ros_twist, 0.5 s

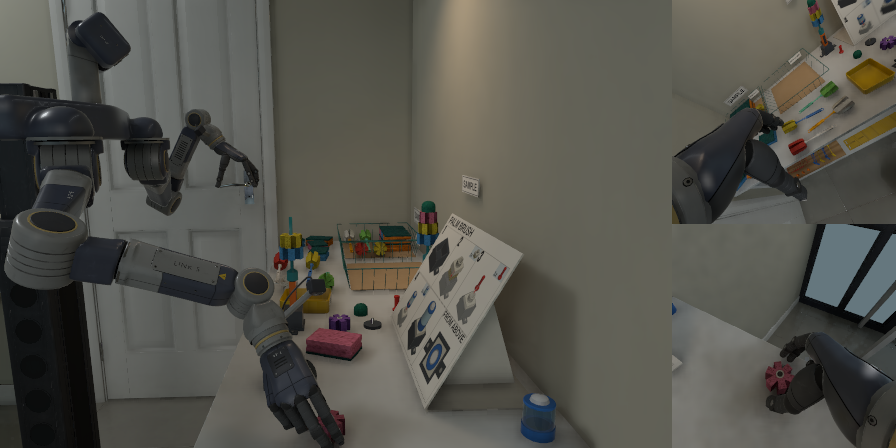R 572 -490 781, 46 6 -89, 14 -99 0, 65, tips 15 7 125, 24 86 126, 6 86 125, -10 40 66, -22 39 59. L 292 406 1071, 0 0 -100, -100 0 0, 96, tips 15 12 123, 21 -106 124, 4 -106 125, -13 -107 122, -28 -104 102. Base. Camera 572 -1153 1204, 3 98 -17, 100 -3 -2

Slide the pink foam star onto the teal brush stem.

right_twist: {linear: {x: 0.003, y: 0.000, z: 0.000}, angular: {x: 0.00, y: 0.00, z: 0.00}}
right_gripper: {position: 0.048}
right_thumb: {thumb_x: 0.000, thumb_y: 0.008, thumb_z: 0.000}
right_index: {index_x: 0.000, index_y: -0.009, index_z: 0.000}
right_middle: {middle_x: 0.000, middle_y: -0.011, middle_z: 0.000}
right_ring: {ring_x: 0.000, ring_y: 0.000, ring_z: 0.000}
right_little: {little_x: 0.000, little_y: 0.000, little_z: 0.000}
left_twist: {linear: {x: 0.000, y: 0.000, z: 0.000}, angular: {x: 0.00, y: 0.00, z: 0.00}}
left_gripper: {position: 0.096}
left_thumb: {thumb_x: 0.000, thumb_y: 0.000, thumb_z: 0.000}
left_index: {index_x: 0.000, index_y: 0.000, index_z: 0.000}
left_middle: {middle_x: 0.000, middle_y: 0.000, middle_z: 0.000}
left_ring: {ring_x: 0.000, ring_y: 0.000, ring_z: 0.000}
left_little: {little_x: 0.000, little_y: 0.000, little_z: 0.000}
cmd_vel: {linear: {x: 0.000, y: 0.000}, angular: {z: 0.000}}
